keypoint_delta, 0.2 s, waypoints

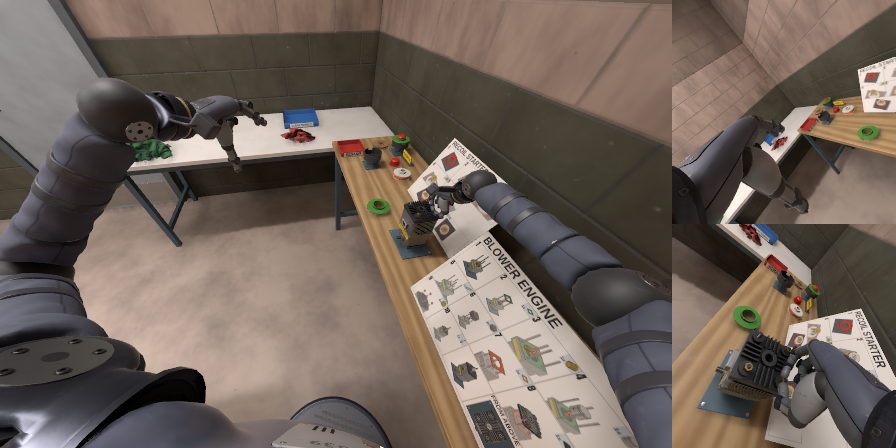R 333 525 548, 0 100 0, -1 0 100, 0, tips 17 35 107, 21 56 108, 7 45 69, -10 42 62, -22 41 56. L -189 230 460, 17 88 44, -32 47 -83, 96, tips 15 13 123, 24 -106 124, 6 -106 126, -10 -40 66, -22 -39 60. Base. Camera 1556, 0 72 69, 100 0 0

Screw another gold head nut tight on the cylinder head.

R499500500501501505501501496t503503498i499498498m500500499r500500500l500500500 L500500500t500500500i500500500m500500500r500500499l501500500 B500500500
